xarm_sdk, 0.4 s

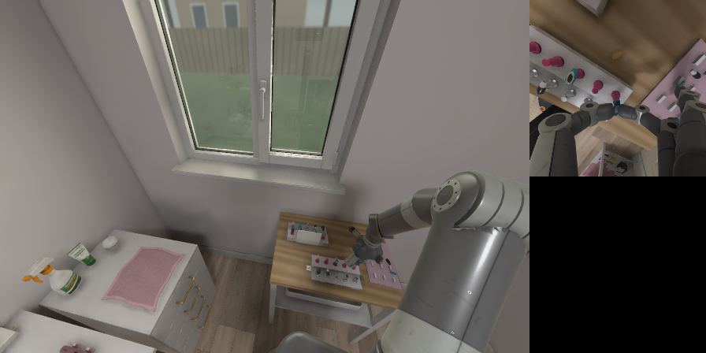R 540 -74 79, 1 -1 -100, 64 -77 2, 4, tips 0 -17 157, 30 101 173, 0 10 161, -30 101 173. Base. Camera 20 187 891, 74 28 -62, 35 -94 0
arm.set_servo_cartesian([540.2, -73.9, 79.2, 179.0, -0.1, 40.0])
arm.set_gripper_position(22)
arm.move_thumb(0.0, -17.1, 157.4)
arm.move_index(30.3, 101.2, 173.4)
arm.move_middle(0.0, 10.1, 160.7)
arm.move_ring(-30.3, 100.6, 173.3)
base.move(0.0, 0.0, 0.0)

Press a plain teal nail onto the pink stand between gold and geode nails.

arm.set_servo_cartesian([541.7, -73.0, 67.2, 179.0, 0.0, 40.0])
arm.set_gripper_position(0)
arm.move_thumb(0.0, -15.7, 156.4)
arm.move_index(30.3, 100.9, 173.6)
arm.move_middle(0.0, 4.3, 157.5)
arm.move_ring(-30.3, 100.2, 173.1)
